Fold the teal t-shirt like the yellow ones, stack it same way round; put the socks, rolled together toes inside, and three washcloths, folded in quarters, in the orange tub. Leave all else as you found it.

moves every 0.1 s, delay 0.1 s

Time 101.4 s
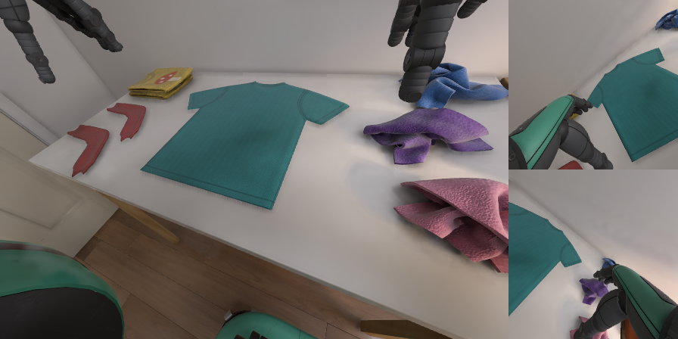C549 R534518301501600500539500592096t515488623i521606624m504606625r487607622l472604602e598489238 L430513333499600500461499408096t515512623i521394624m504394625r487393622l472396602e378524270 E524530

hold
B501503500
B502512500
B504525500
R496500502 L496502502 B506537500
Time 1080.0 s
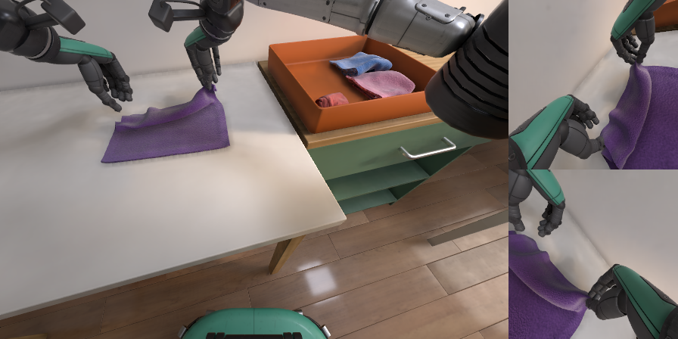C554 R470556364496600506435493576000t515540624i516557625m504553626r487548622l473550609e557515294 L426555346500600500490500400023t515475625i521438626m504438626r487434622l472431609e379510249 E500532

L504511500500497500500t500495500i500507500m500506500r500505500l501506500
L503510499500497500500t500495500i500507500m500506500r500505500l500506500
L501509499t499495500i500507499m500506499r500505500l500506500
L501507499500498500500t499494500i500507498m500506499r500505500l500506500
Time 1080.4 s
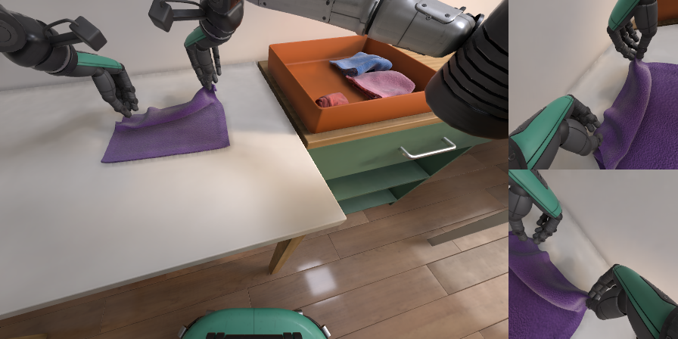C554 R470556364496600506435493576000t515540624i516557625m504553626r487548622l473550609e557515294 L428560346500600500495500400009t516469625i521445626m504445626r487440622l473438609e380510250 E500532

L500504500t500494500m500506500r500505500l500506500
Lt500494500i500503499m500504500r500506500l500506500
L500500499t500494500r500506500l500506500
Lt500493500r500506500l500505500
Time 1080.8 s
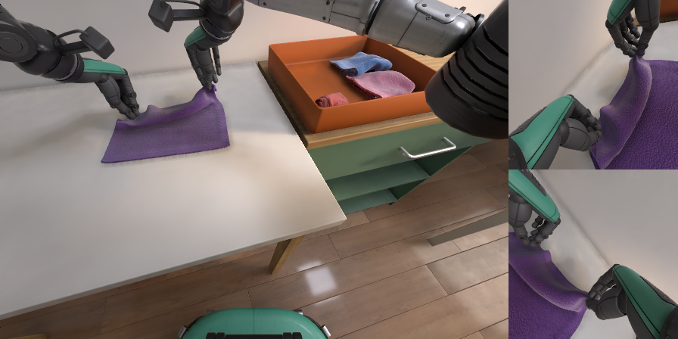C554 R470556364496600506435493576000t515540624i516557625m504553626r487548622l473550609e557515294 L428563346500600500498500400000t515463625i521452625m504453626r487447622l472446610e380510251 E500532

Lt500492499
L500500500t500491499
Lt501491497m501502499
L500501500t502480492i499510496m501505497
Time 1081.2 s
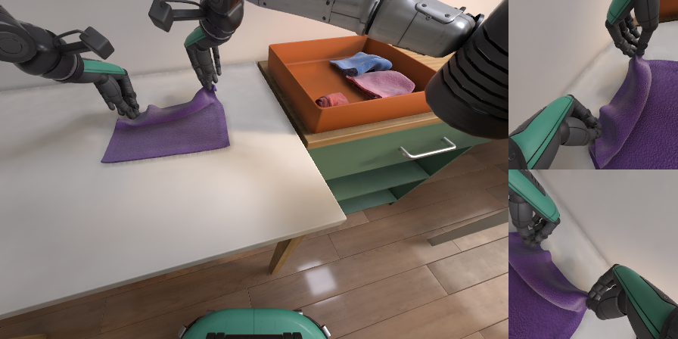C554 R470556364496600506435493576000t515540624i516557625m504553626r487548622l473550609e557515294 L428563346500600500498500400000t514460626i521450625m504453626r487453622l472451610e380510250 E500532

Lt504467485i498518492m501509495
L500501500t505462481i497522490m501511494
L500501500t505464481
L500501499
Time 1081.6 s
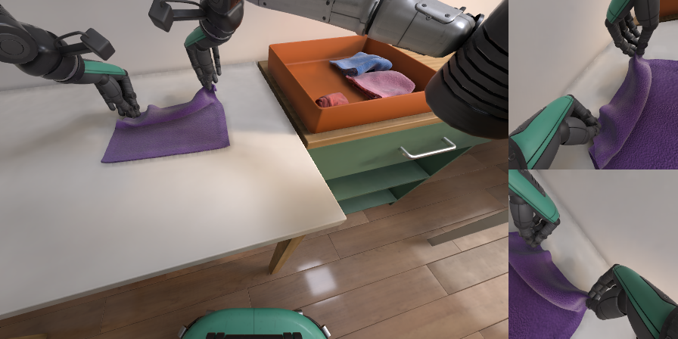C554 R470556364496600506435493576000t515540624i516557625m504553626r487548622l473550609e557515294 L428563346500600500498500400000t514455624i521449626m503453625r487453622l472451610e380510251 E500532

L500501499m502510494
L500501501
L499501506
L497501511
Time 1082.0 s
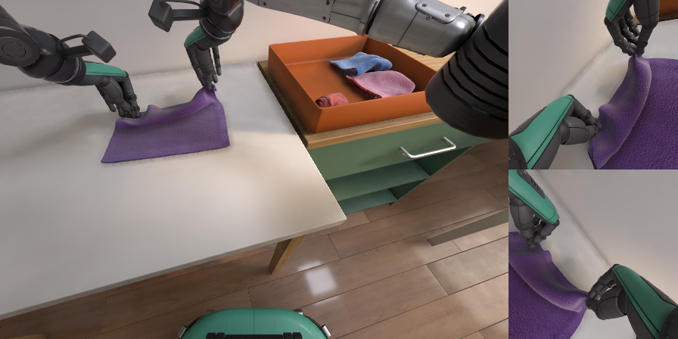C554 R470556364496600506435493576000t515540624i516557625m504553626r487548622l473550609e557515294 L428564346500600500498500400000t513453624i522451625m503453625r487453622l472451610e380511251 E500532

L496501513
L496501513
L496501514
L496501514
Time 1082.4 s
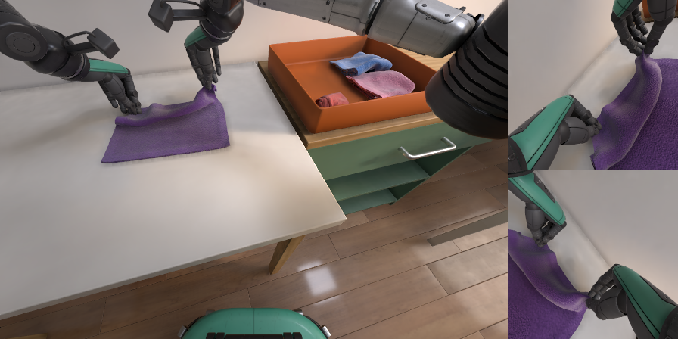C554 R470556364496600506435493576000t515540624i516557625m504553626r487548622l473550609e557515294 L427565351500600500497500400000t513453624i522451625m503453625r487453622l472451610e382509254 E500532

L496501513
L496501513
L496501514
L496501514
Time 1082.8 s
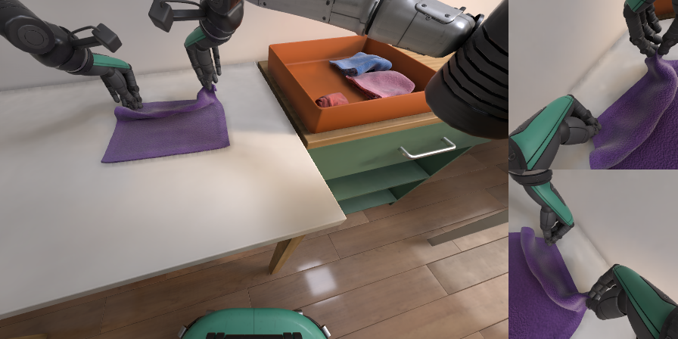C554 R470556364496600506435493576000t515540624i516557625m504553626r487548622l473550609e557515294 L425565357500600500497500400000t513453624i522451625m503454625r487453622l472451610e384508258 E500532

L496501513
L495501513
L495501514
L496501514
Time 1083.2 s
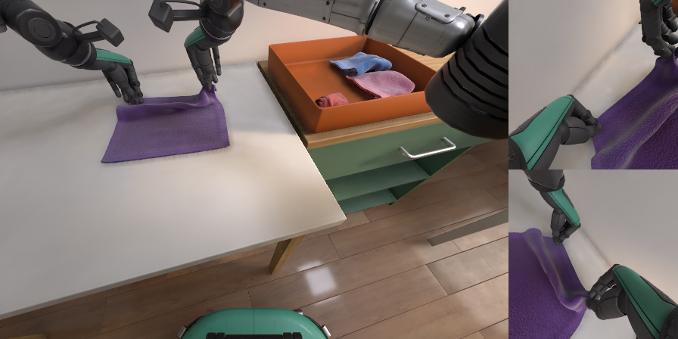C554 R470556364496600506435493576000t515540624i516557625m504553626r487548622l473550609e557515294 L423565362500600500497500400000t513453624i522451625m503454625r487453622l472451610e387508262 E500532

L496501513
L496501512
L498501507
hold
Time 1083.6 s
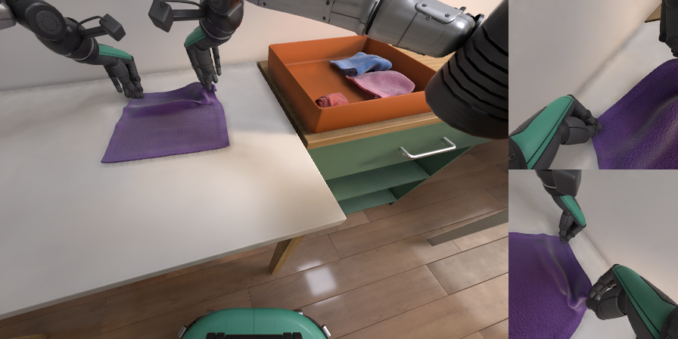C554 R470556364496600506435493576000t515540624i516557625m504553626r487548622l473550609e557515294 L422565369500600500497500400000t513453624i522451625m503454625r487453622l472451610e390508266 E500532

hold
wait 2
R500500503 L500499500500501500500
R500499506499501500500 L500496500
R500499508 L500494499501502500500
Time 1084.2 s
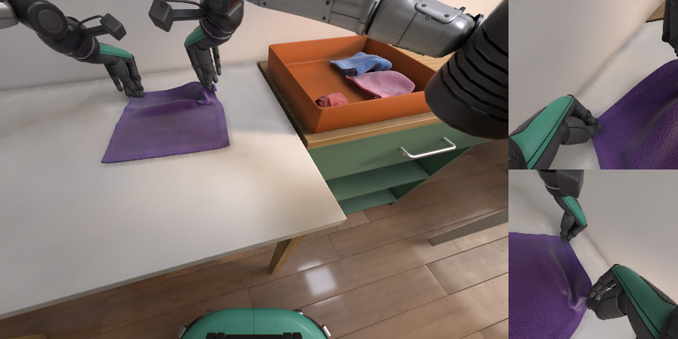C553 R470556365496600506435493576000t515540624i516557625m504553626r487548622l473550609e556515294 L422565369500600500497500400000t513453624i522451625m503454625r487453622l472451610e390508266 E500532

R500499508499500500500 L501492499501503500500
R500499507 L501492499500503500500
R500499507 L501493499
L501497499500501500500
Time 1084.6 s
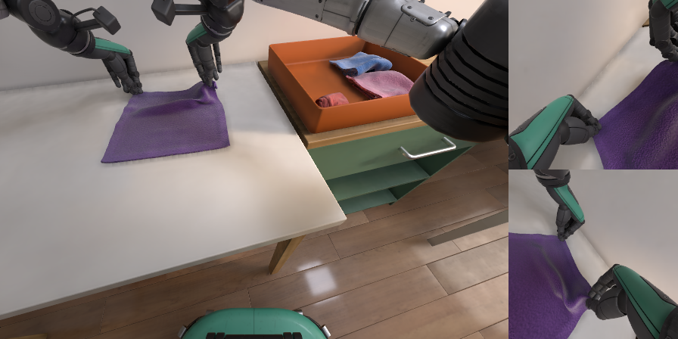C554 R470556368496600504436494576000t515540624i516557625m504553626r487548622l473550609e553516294 L422562369500600500493500400000t513453624i522451625m503453625r487453622l472451610e390507266 E500532

Lt502504500i499499500m501496500r500496500l501496500
R501499500
hold
Lt502489496i499508497m501502499
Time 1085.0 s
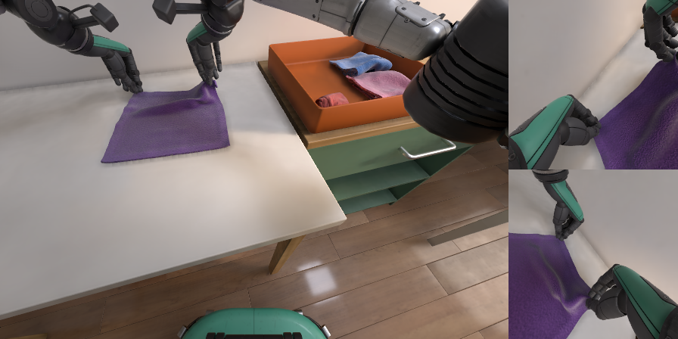C554 R470556369496600504436494576000t515540624i516557625m504553626r487548622l473550609e552516294 L422561369500600500492500400000t514455624i522448626m503452625r487452622l473449610e390507265 E500532

Lt502486495
Lt501494498i500504498m500501499
L500499499t501499499i500502499m500499499r500499500l499499500
R500500502 L501498499500501500500t501508501i501494501m499492501r500492500l498492500
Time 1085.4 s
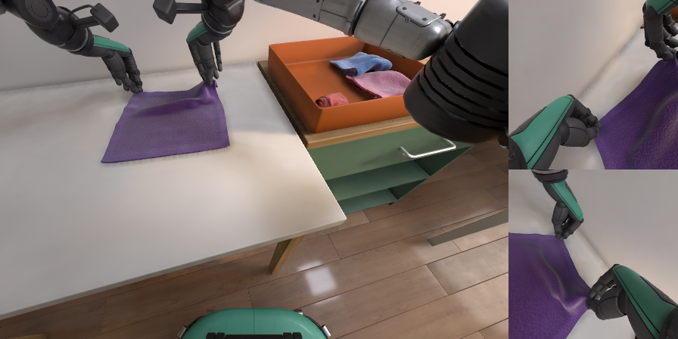C554 R470556369496600504436494576000t515540624i516557625m504553626r487548622l473550609e552516294 L422561369500600500492500400000t514455624i522448626m504450625r487449622l473447610e390507265 E500532

R500500504500501499500 L502498498501502500500t500518500i500489500m499486501r500487500l499488500
R500500505 L502499498501502500500t500523501i501482501m500484501r500484500l500482500
R501499506500501500500 L502499498501502500500t500517500i500484500m501488499
R501500506500501500500 L502499498500502500500m501491500r500490500l501491500
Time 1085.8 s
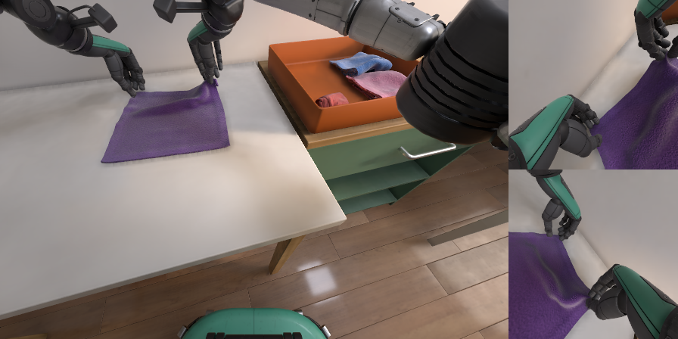C554 R470556371497600504436495577000t515540624i516557625m504553626r487548622l473550609e550516294 L423561368500600501490501401024t514474624i522435626m503435626r487435622l472432610e389507265 E500532

R501500506500501499500 L502499498500503500500i499496499m500495500l501496499
R500500505500502499500 L501499498501503500500m500497500
R500500505 L501500498501502500500t501500500i499500499
R501501505500501500500 L500502499l500499500
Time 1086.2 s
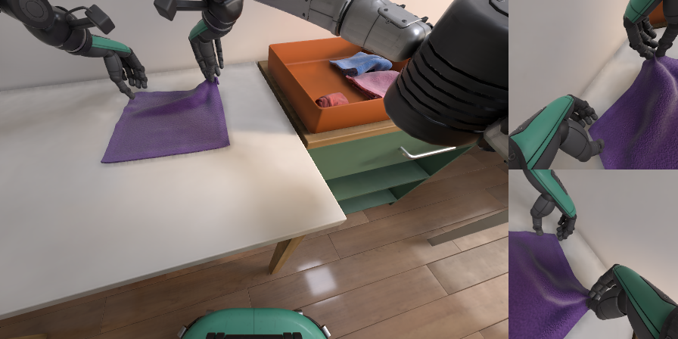C554 R470557373497600504438495578000t515540624i516557625m504553626r487548622l473550609e547517293 L423561368500600502486502401036t514479624i522428626m504429626r487428622l473426609e388507264 E500532

R501501504500501500500 L500504499
R500501504 L500505499
R500500503500501500500 L500504499
hold
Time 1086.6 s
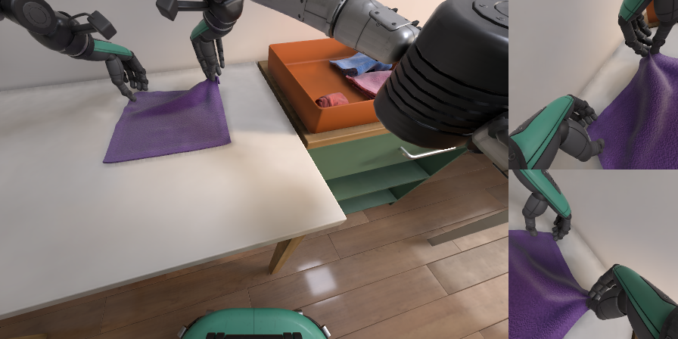C554 R471557376498600504439496579000t515540624i516557625m504553626r487548622l473550609e544517293 L423563367500600502485502401036t515479624i521428625m504428625r487428622l473425609e388508264 E500532

hold
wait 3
L500501500
L501502500
L501503500
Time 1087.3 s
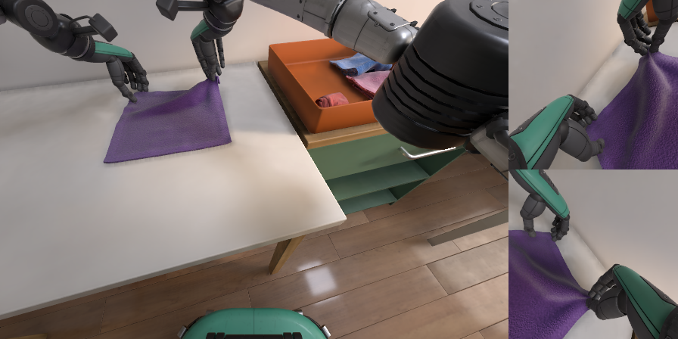C554 R471557376498600504439495579000t515540624i516557625m504553626r487548622l473550609e544517293 L423563367500600502485502401036t515479624i521428625m504428625r487428622l473425609e388508264 E500532

L500502500
L500502499
L500503499
L500503500
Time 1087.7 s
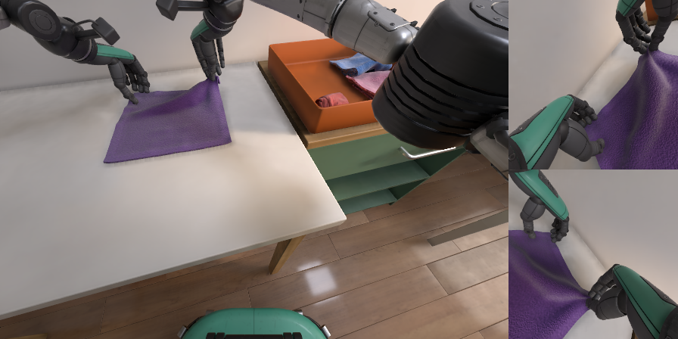C554 R471557376498600504439495579000t515540624i516557625m504553626r487548622l473550609e544517293 L423564367500600502485502401035t515479624i521428625m504428625r487428622l473425609e388508264 E500532

L500503500
hold
L500503500
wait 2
L499503499t500496500i500503500m500504500r500505500l500505500
L499503498i500504500m500505500r500506500
L499503497t500496500r500506500l500505500
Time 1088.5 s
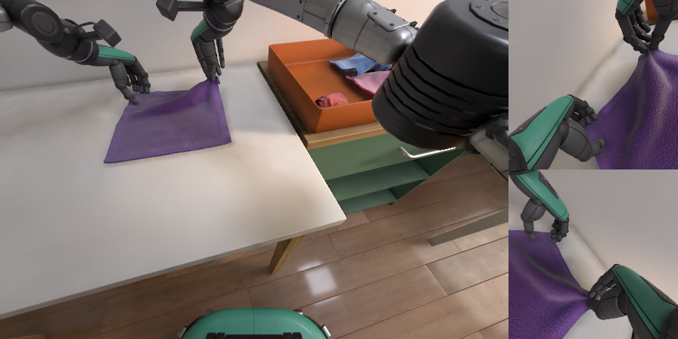C553 R471557376498600504439495579000t515540624i516557625m504553626r487548622l473550609e544517293 L423565368500600502485502401035t515479624i521429625m504429625r487428622l473426609e388509264 E500532

Lt500496500i500504500m500505500r500506500l500505500
L499504498t500496500i500504500m500505500r500506500l500505500
L499503497i500504500r500506500l500505500
L499503497t500496500i500504500m500505500r500506500l500505500
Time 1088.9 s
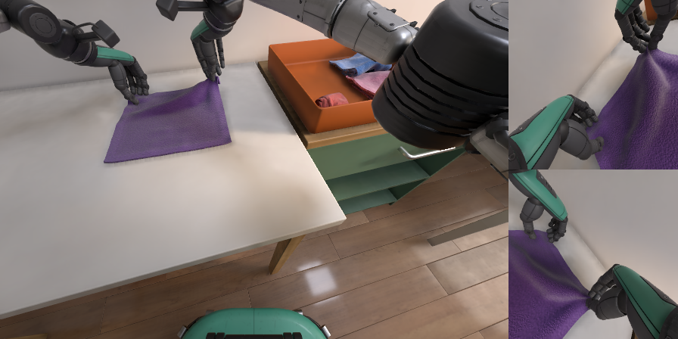C553 R471557376498600504439495579000t515540624i516557625m504553626r487548622l473550609e544517293 L423565367500600502486502401027t515475624i521433625m504434625r487436622l472432609e388509264 E500532

L499503497t500496500i500504500m500505500r500506500l500505500
Lt500496500i500504500r500506500l500505500
Lt500496500i500504500m500505500r500506500l500505500
Lt500496500i500505500m500505500r500506500l500505500
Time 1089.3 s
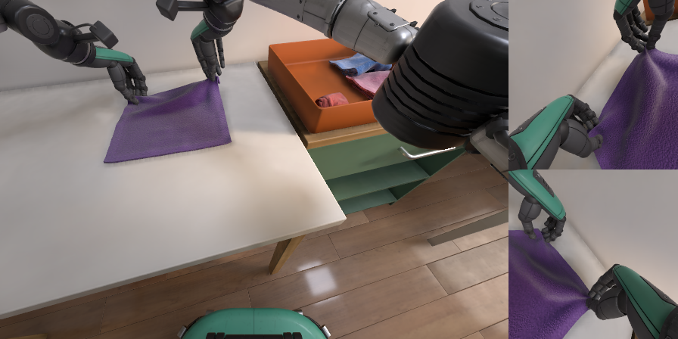C553 R471557376498600504439495579000t515540624i516557625m504553626r487548622l473550609e544517293 L423565366500600502486502401016t515471624i521438625m504441625r487444622l472439609e387509263 E500532

L500504499t500495500i500505500m500505500r500506499l500505500
Lt500495500i500505500m500505500r500506499l500505500
L499503499t500494500i500505500m500505500l500505500
Lt501493500i500506500m500505500l500505500
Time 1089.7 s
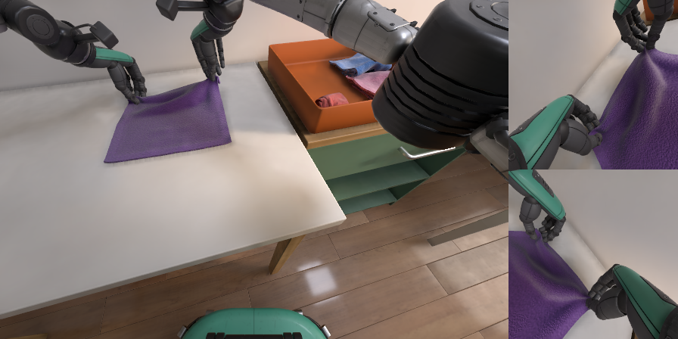C553 R471557376498600504439495579000t515540624i516557625m504553626r487548622l473550609e544517293 L423565366500600502486502401008t514468625i521443626m504446625r487451621l472446609e387509263 E500532

Lt500492500i500506500m500505500
Lt500497499i500507499m500505500
Lt500490497m500502499l501501500
Lt502476492i499513495m501506497
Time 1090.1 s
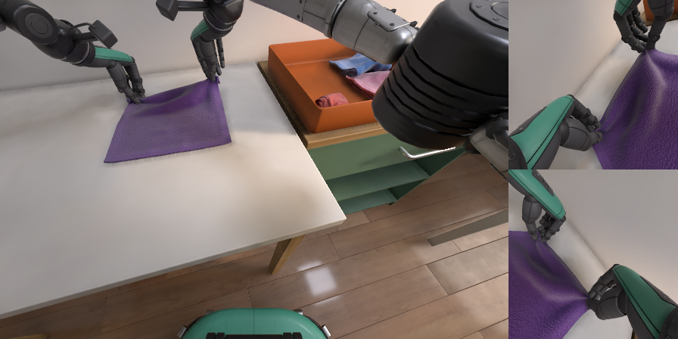C553 R471557376498600504439495579000t515540624i516557625m504553626r487548622l473550609e544517293 L423564366500600502486502401003t515467626i521447627m504450626r487454621l472450609e387509263 E500532

Lt504463485i498518492m501509495
Lt505458480i498521490m501511494
L500504500
hold
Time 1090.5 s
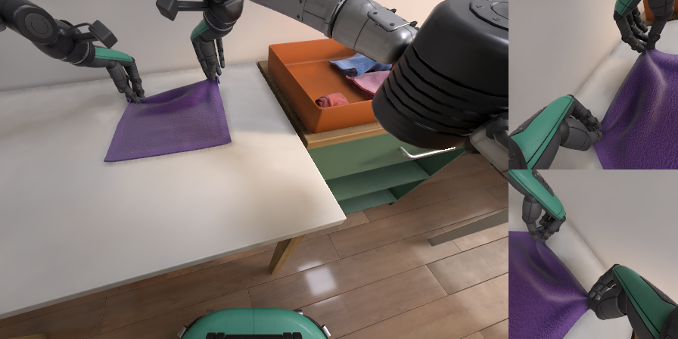C553 R471557376498600504439495579000t515540624i516557625m504553626r487548622l473550609e544517293 L423565366500600502486502401000t515465625i522449626m504450626r487454621l473451609e387509263 E500532

hold
L500498500500500500500
L499494499m501512494
L499490499501501499500
L500487499502501499500i498523489
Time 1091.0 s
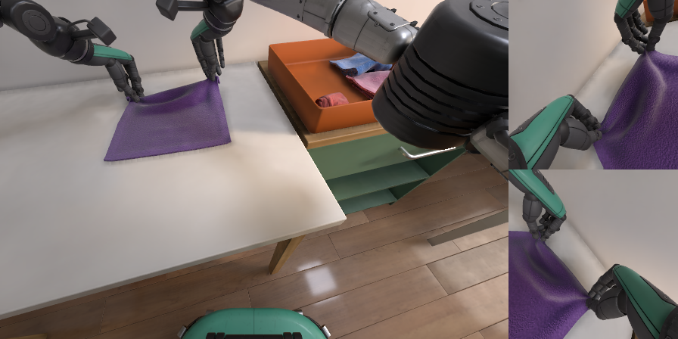C554 R471557376498600504439496579000t515540624i516557625m504553626r487548622l473550609e544517293 L423563365500600502486502401000t515464625i521448626m503450626r487454621l473451609e387508262 E500532

L500486499502500500500t505460480
L500488499
L500494499
Lm503512494
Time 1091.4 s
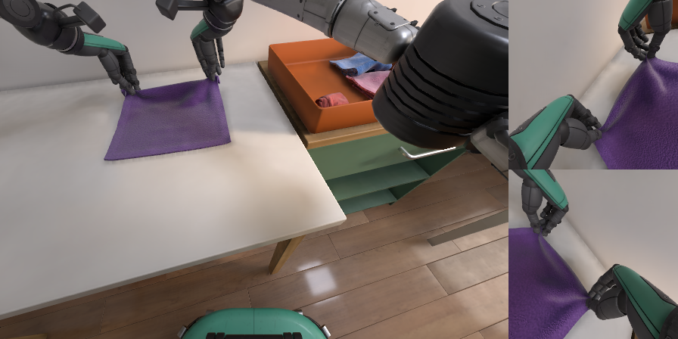C554 R471557376498600504439495579000t515540624i516557625m504553626r487548622l473550609e544517293 L423558365500600504485505401000t515463625i521448626m502451626r487454621l473451609e386507261 E500532

hold
Lm502513493
hold
hold
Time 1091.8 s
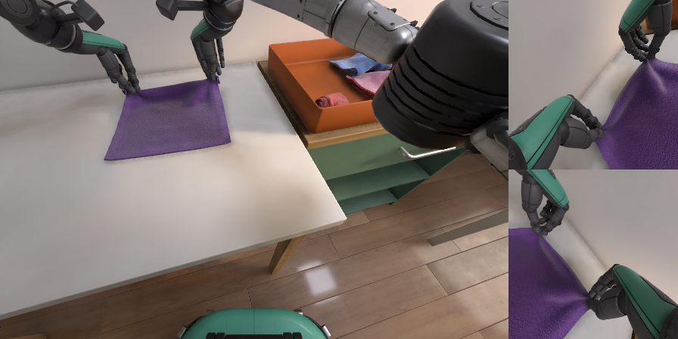C554 R471557376498600504439495579000t515540624i516557625m504553626r487548622l473550609e544517293 L423558365500600504485504401000t518462625i522448626m508450627r487454621l473451609e386507261 E500532

hold
hold
R501496497500501501500 L501495498501501499500
R503492494501502501500 L501490496502502499500
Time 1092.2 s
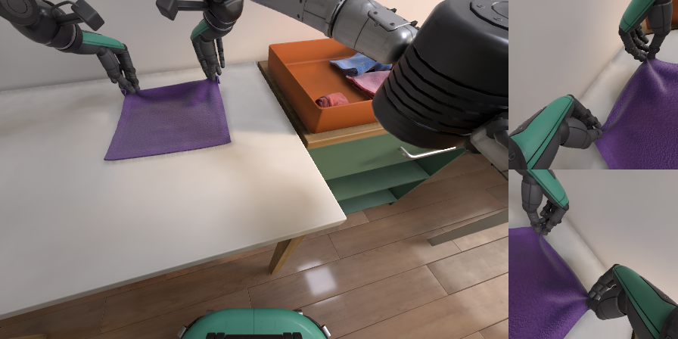C554 R471557376498600504439495579000t515540624i516557625m504553626r487548622l473550609e544517293 L423558365500600504485504401000t517462625i521448626m504451627r487454621l473451609e386507261 E500532

R505489491502503501500 L501487494503502500500
R504488490502503502500 L502487492502503500500
R504488489502503502500 L502488491502503499500
R505490487501503501500 L502488490503503499500
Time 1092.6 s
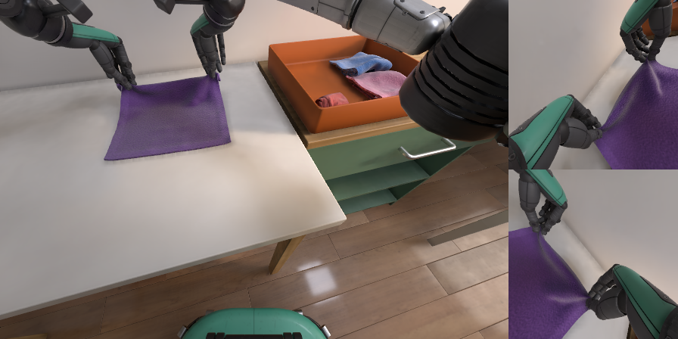C554 R472553373496600506442492581000t515540624i516557625m504553626r487548622l473550609e551515294 L424553363501600507482508402000t517462625i521448626m504451627r487454621l473451609e384507258 E500532

R505491485502503501500 L502490487503503499500
R505492484503502502500 L503491484503502499500
R505493481503501502500 L504493482503501499500
R505494480503500502500 L504494479504500499500
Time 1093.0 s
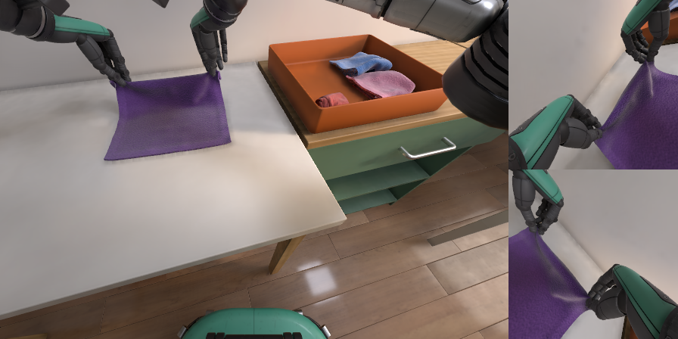C554 R474549367493599510446488583000t515540624i516557625m504553626r487548622l473550609e560512293 L425549358503599512478512403000t517462625i521448626m504451627r487454621l473451609e381508252 E500532

R504495478503500502500e522492495 L503495477504500499500
R504497477503500502500e521491494 L503496476504500499500
R505499478503500503500 L504499476504500499500
R505501478504500503500 L504502477505500499500
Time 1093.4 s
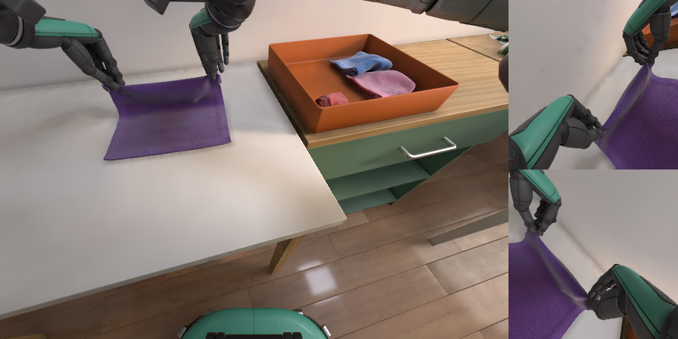C554 R476547357490598515446482582000t515540624i516557625m504553626r487548622l473550609e570508291 L426547349505598518478519404000t517462625i521448626m504451627r487454621l473451609e376513243 E500532

R505506478504500503500 L504506477505500499500
R504508479504500503500 L503507478505500499500
R504509479504500503500 L503509479505500499500
R504510480505500503500 L504510480505501498500
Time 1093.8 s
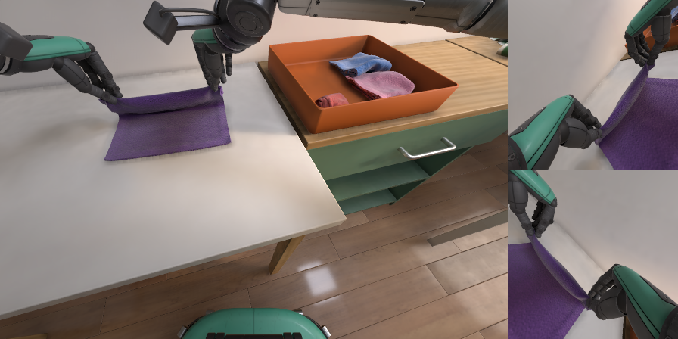C553 R477549348485597522447474581000t515540624i516557625m504553626r487548622l473550609e578509289 L428549339506596526479527406000t517462625i521447626m504450627r487454621l473451609e373521233 E500532

R504511482504500502500 L504510481504501499500
R503511484503500502500 L503510483504500499500
R503512485503500502500 L503511485504500499500
R503512486503500502500 L502512486503500499500
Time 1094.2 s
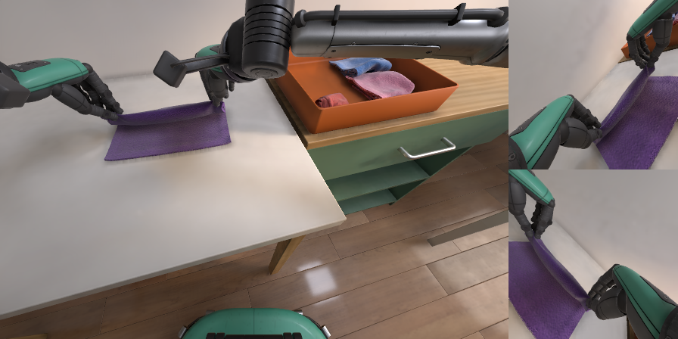C553 R479553340482594528449467579000t515540624i516557626m504553626r487548622l473550609e584512288 L429553332508594533479534408000t517462625i521447626m503450627r487454621l473451609e372530224 E500532

R502511488502500501500e507503498 L502511487502500499500
R502510489501500501500 L502510488
R502508490 L502509490501500500500e502505490
R502508492 L502507492
